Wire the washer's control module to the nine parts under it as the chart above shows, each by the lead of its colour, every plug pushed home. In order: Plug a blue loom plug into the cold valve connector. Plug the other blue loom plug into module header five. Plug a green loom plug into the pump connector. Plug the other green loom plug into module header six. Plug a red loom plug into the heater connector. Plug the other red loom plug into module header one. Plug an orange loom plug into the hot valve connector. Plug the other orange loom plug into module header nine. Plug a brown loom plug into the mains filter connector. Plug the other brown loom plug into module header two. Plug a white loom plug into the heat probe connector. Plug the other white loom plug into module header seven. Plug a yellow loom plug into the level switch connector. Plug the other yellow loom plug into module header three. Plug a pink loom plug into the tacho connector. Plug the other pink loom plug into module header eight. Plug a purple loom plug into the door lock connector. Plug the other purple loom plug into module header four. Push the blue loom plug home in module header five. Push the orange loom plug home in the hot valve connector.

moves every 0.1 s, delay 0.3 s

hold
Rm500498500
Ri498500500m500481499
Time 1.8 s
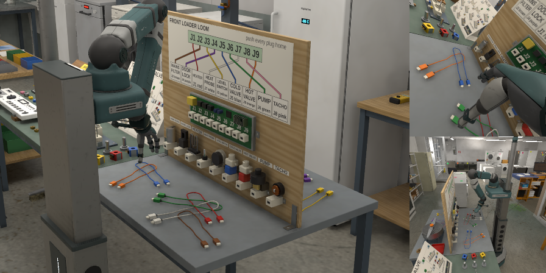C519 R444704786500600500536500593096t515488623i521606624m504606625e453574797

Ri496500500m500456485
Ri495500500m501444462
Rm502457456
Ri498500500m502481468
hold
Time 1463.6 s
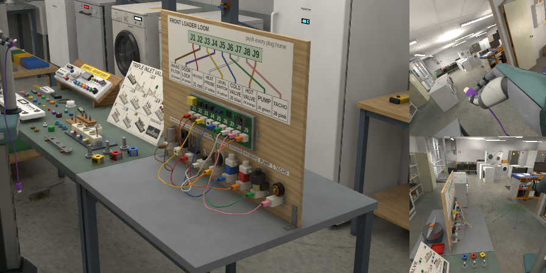C519 R336594758589537473475491404004t516534624i516562625m507545563e245587872

R509500506500498499500
R521500513501495498500
R534501522501492498500
R545501532501489497500
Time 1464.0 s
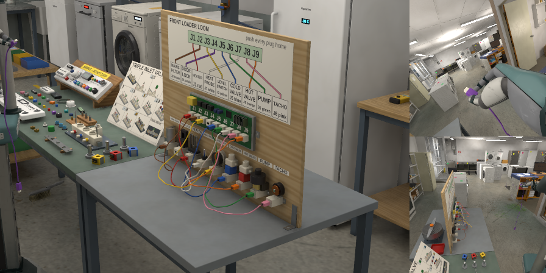C519 R337594759589537474476491403004t516534624i516562625m507545563e245587872

R553501541502487496500
R556501548503486496500
R556501554503486495500
R553501558503485495500
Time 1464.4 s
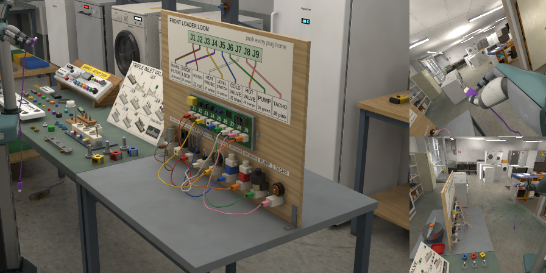C519 R353595770593534486488493401004t515534624i516562625m507545563e246587870

R549501561503485496500
R546504564503485497500
R542509566504486497500
R539516568504486496500
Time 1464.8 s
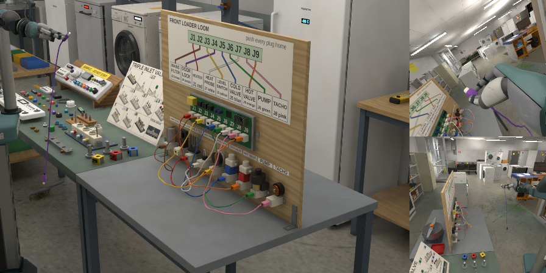C519 R374595789596529504505497400004t515534624i516562625m507545563e249587866

R535522570504486496500
R530526568504487497500
R523527561503488498500
R516525549502491499500
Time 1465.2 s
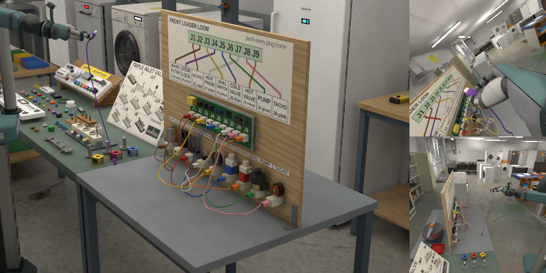C519 R394600820593522528528501404004t515534624i516562625m507545563e253587865

R510519534502494499500
R505511519501496499500
R502504509
hold
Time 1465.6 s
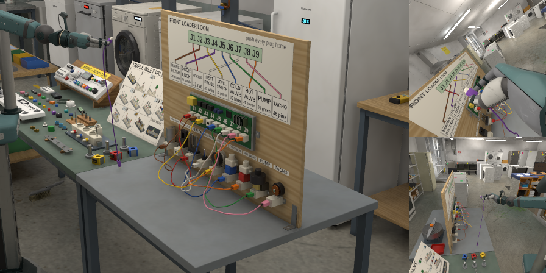C519 R403610841589519541541504409004t515534624i516562625m507545563e259587865

hold
hold
hold
hold
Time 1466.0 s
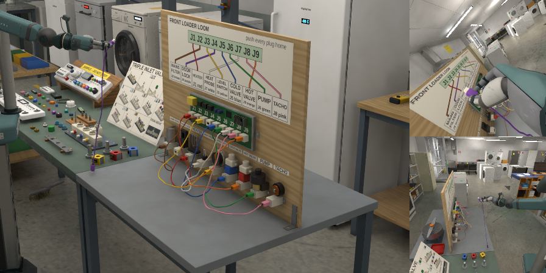C519 R404612846588518545545504411004t515534624i516562625m507545563e260587865

hold
hold
hold
hold
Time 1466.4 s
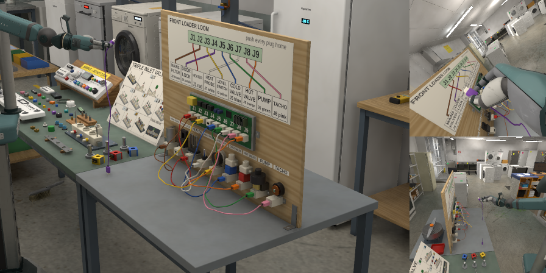C519 R404612846588518545545504411004t515534624i516562625m507545563e260587865

hold
hold
hold
R493510494499501502500
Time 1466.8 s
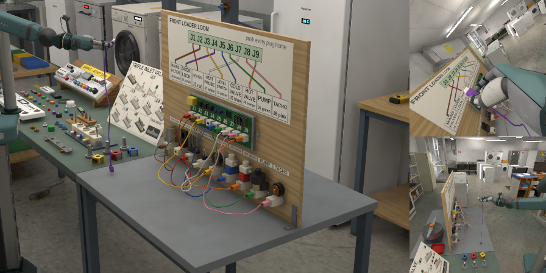C519 R404612846588518545545504411004t515534624i516562625m507545563e260587865

R487522488498502503500
R482531484496503504500
R481536481495503505500
R482539480494503506500
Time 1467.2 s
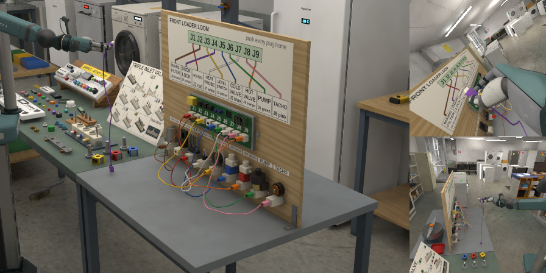C519 R403616845588520543543504410004t515534624i516562625m507545563e259587865

R484541481493502507500
R488542482492501509500
R491543483491500510500
R494544484490499512500
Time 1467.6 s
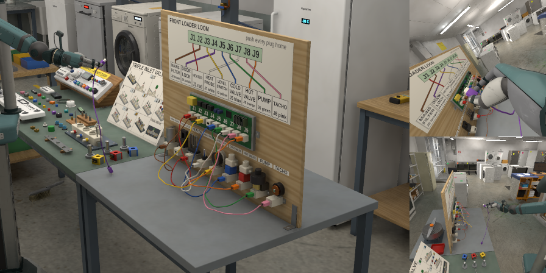C519 R395632837588530538539500408004t515534624i516562625m507545563e257587865

R496544484489498513500
R497544484489498513500
R498544485490497513500
R500545486490496513500
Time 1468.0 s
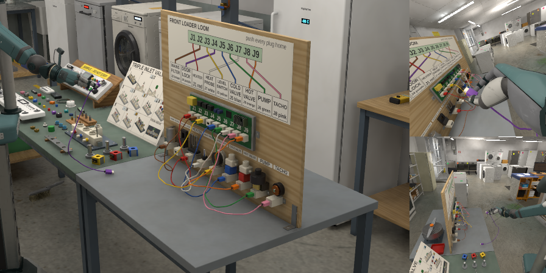C519 R391649831583546533540495408004t515534624i516562625m507545563e261588863

R502544487491495514500
R505545488492495514500
R507546490494494515500
R510545491495494515500
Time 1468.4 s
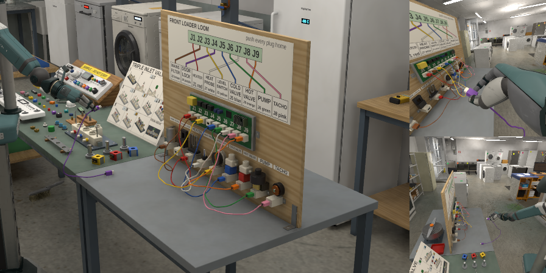C519 R390669824570566528546489412004t515534624i516562625m507545563e270590859

R512545492495493514500
R513545492496493514500
R512544493497493514500
R511538494497493512500
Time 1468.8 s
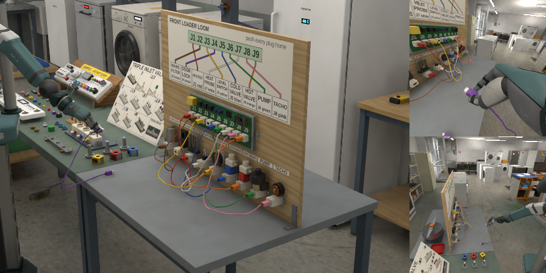C519 R392690820551582526555492417004t515534624i516562625m507545563e284595853

R508531495498494510500
R504517497499497506500
hold
hold
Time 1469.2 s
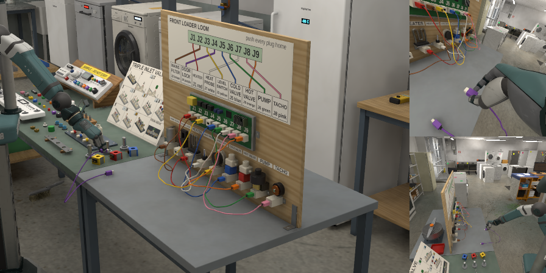C519 R397711817528592526566502425004t515534624i516562625m507545563e298605848

hold
hold
hold
hold
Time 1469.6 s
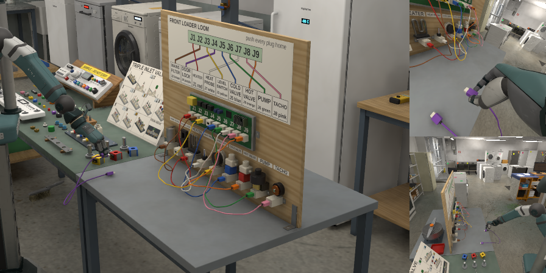C519 R398714817524593527567504426004t515534624i516562625m507545563e301608846

R500500500
hold
R501502500500500499500
R506510502501502497500
R511520504503504495500
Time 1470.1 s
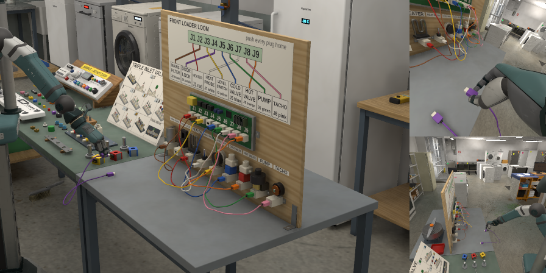C519 R398714816524593527567504426004t515534624i516562625m507545563e301607846

R515527505504504494500
R516530506504505493500
R516531507504505492500
R518530507504504492500
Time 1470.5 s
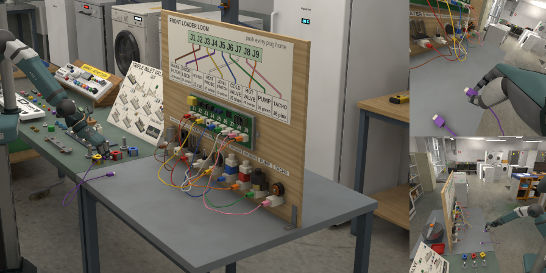C519 R400717817527592527566503424004t515534624i516562625m507545563e304610846

R520528508504504492500
R521526509504503493500
R521523510504502494500
R520519510504502495500
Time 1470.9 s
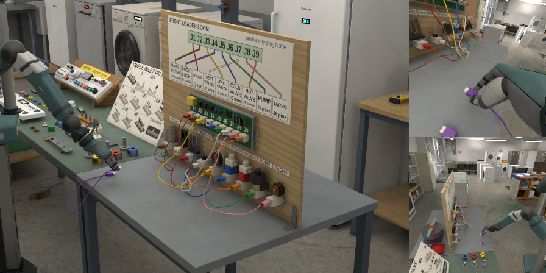C519 R409731820540586531560501420004t515534624i516562625m507545563e313621844

R516512508503501496500
R510506505
R504502503
hold
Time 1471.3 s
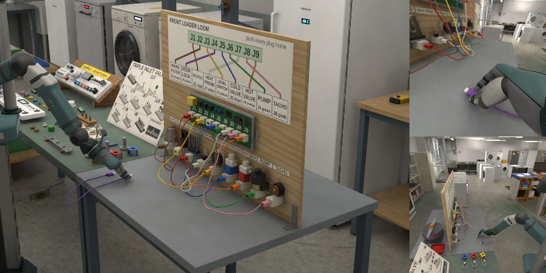C519 R417740824548581534557500418004t515534624i516562625m507545563e321632845

R500500500
hold
Rt502511497i502488496
Rt501504499i501496499
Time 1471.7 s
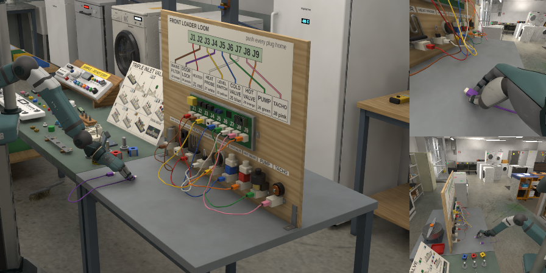C519 R421743826550579535557500418004t515534624i516562625m507545563e323635845

Rt500499500i500501500
Rt500497500i500503500
Rt500495500i500505500
Rt500490500i499508500m500501503
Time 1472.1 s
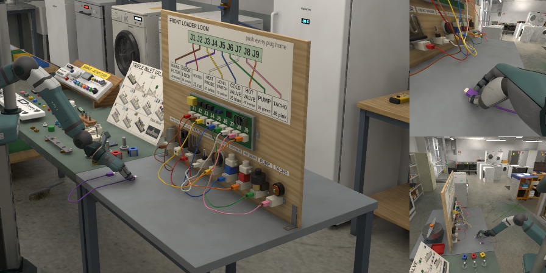C519 R421743826550579535557500418005t516533624i516562625m507545563e323635845

Rt500492500i499505500m500500506
Rt500496500
Rm500500506
hold
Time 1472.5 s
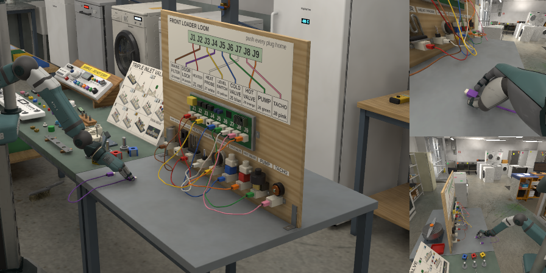C519 R421743826550579535557500418013t515528625i516567626m507545564e323635845

hold
Rm500500502
hold
hold
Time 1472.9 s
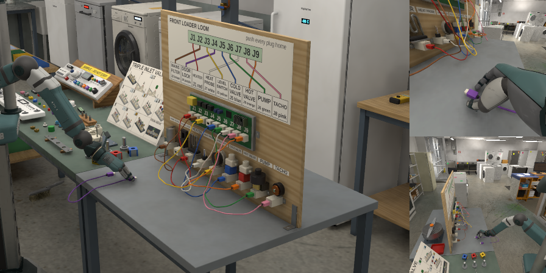C519 R421743826550579535557500418019t515524625i515570625m507545571e323635845

R499501499504505493500m500499501
R497502498509509486500
R496503498510510482500m500499501
R497503498511509481500
R497505499511508481500
R497505499509506482500
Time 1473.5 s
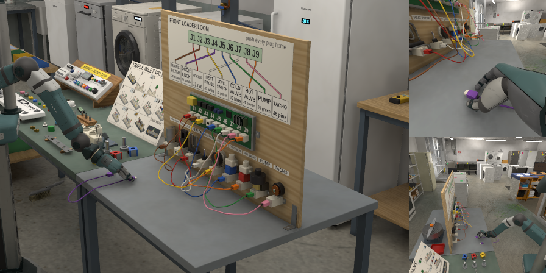C519 R421743826557574535553500415018t515524625i515570625m507544573e323636845

R498503500505503488500
R499501500
hold
hold
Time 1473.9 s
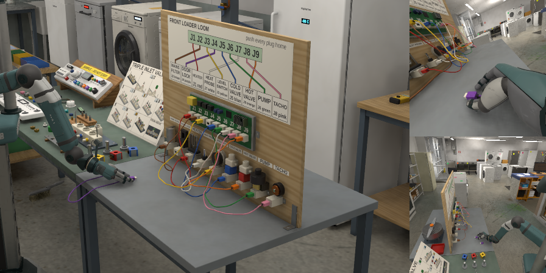C519 R421744825581546536540500408018t515524625i515570625m507543574e326644844

R500501500
hold
hold
hold
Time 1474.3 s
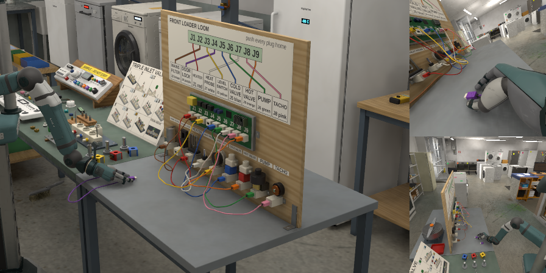C519 R421744825583542535539500408018t515524625i515570625m507543574e327646843

Rt500506500i500495500
hold
Ri500494500
Rt500505500i500494500m499500501
Rt500504500i501494500
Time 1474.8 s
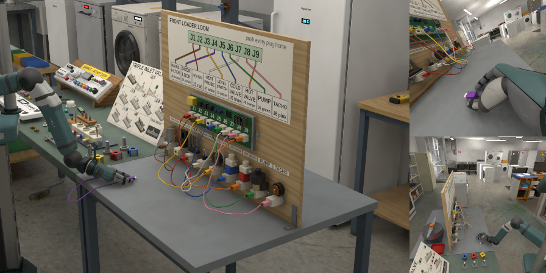C519 R421744825583542535539499408017t515525625i515569626m507543574e327646843

Rt500505500i501494500
Rt500502499i500497499
Rt500507498i501493498m500500499
Rt501511497i502488497m501500497
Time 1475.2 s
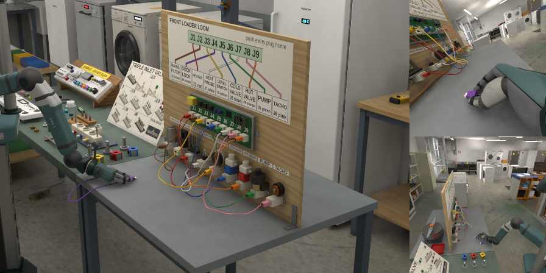C519 R421744825583542535539499408007t515531625i515562626m506543574e327646843

Rt501513496i502487496
Rm500500497
Rm500500497
Rm500500497
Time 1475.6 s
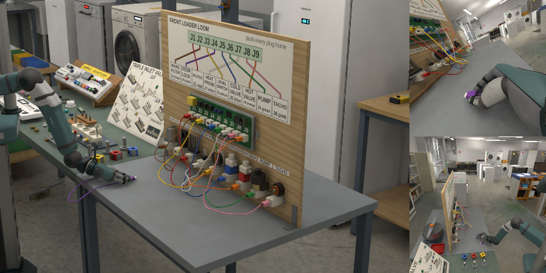C519 R421744825583542535539499408005t515532625i516561626m506543574e327646843

hold
Rm500500497
R500497500t501517495i502484494m500500497
R501492501i503483494m500500497
R504485503501500499500t501518495m500500497
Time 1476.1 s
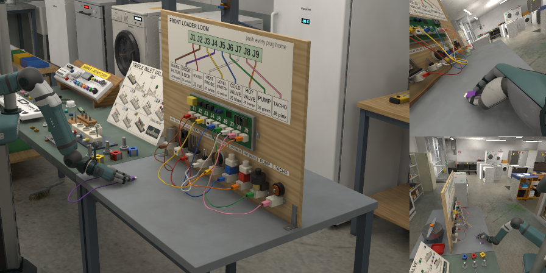C519 R421744825583542535539499408005t515532624i516560626m507544569e327646843

R509477507502500498500m500500497
R515471510503499496500
R519469513504499494500
R524471517505498494500t502517494m500501499
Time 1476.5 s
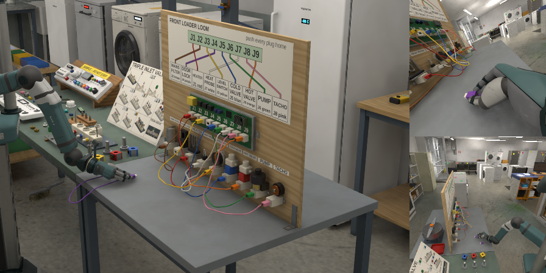C519 R421741825584542536540500408004t515532625i516560626m507544566e326644844

R528477520504497495500
R532486522503497496500
R534495524502496497500
R534502524501496499500
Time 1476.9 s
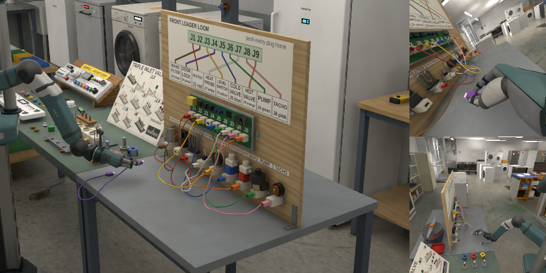C519 R430728831586533540541502409004t515533625i516560626m507544563e325639848

R533506523500496500500
R527507518500497500500
R517506512500498500500
R511504507
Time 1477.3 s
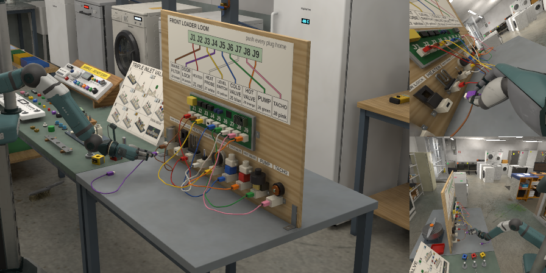C519 R445724841584528546547503412005t515533624i516560626m507545563e329646853

R509503506500499500500
R508503506500499500500
R508503506
R506503504t503517495
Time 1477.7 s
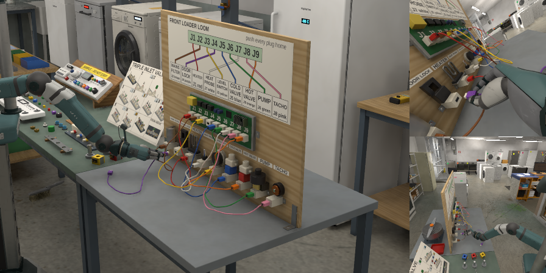C519 R454727847583528549550503413005t515533624i516560626m507545563e331654855

hold
R500500500499500500500
hold
R500499500500500500500
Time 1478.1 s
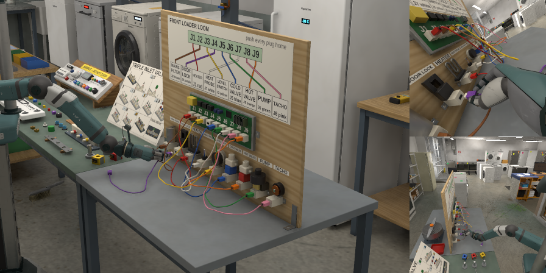C519 R457728850582528550551503414005t515533624i516560626m507545563e332658856

R501499501501500500500
R503500502502500501500
R505500503
R506500504501500501500
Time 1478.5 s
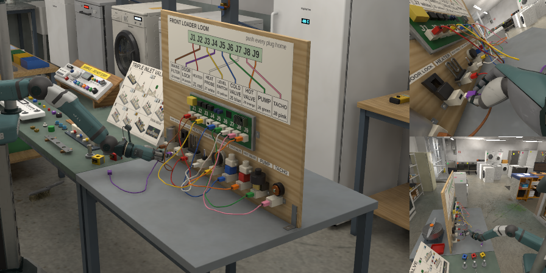C519 R457728850582529550551503414005t516533625i516560626m507545563e332658856

R506500504
R505499503500499500500
R503499503501500498500
R502498503504501495500
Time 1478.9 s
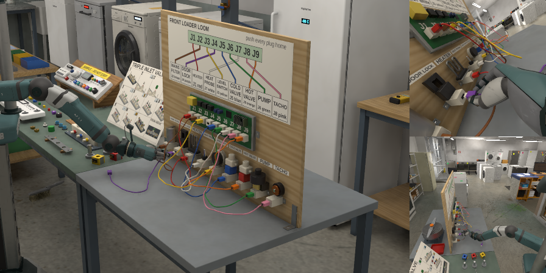C519 R459728851581529551551505414005t516533625i516560626m507545563e333660857

R502498502507501492500
R502499502508501491500
R502499502506501493500t502518494
hold
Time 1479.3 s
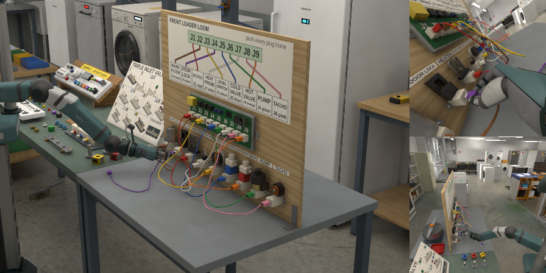C519 R460728852582525551551506414005t515533625i516560626m507545563e333662857

R502499501
hold
hold
Rt503520493i503480492
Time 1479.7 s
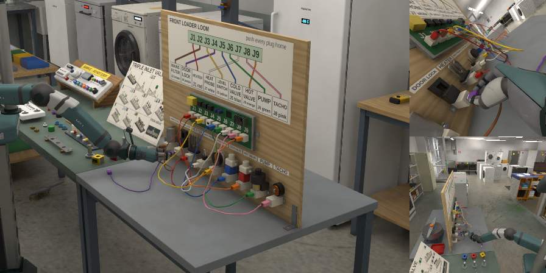C519 R461727853585513551551508414004t514533625i516560626m507545563e333666858

R502500502t503522492i503478491
R503500502t504522492
hold
hold
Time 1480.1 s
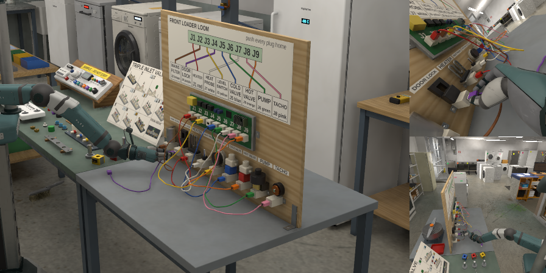C519 R461727853585513552551508414004t513533624i516560626m507545563e333666858

R503500503t505526490i505475489
R504500503t505528488i505472487
R504500503
R504500503t505529488
hold
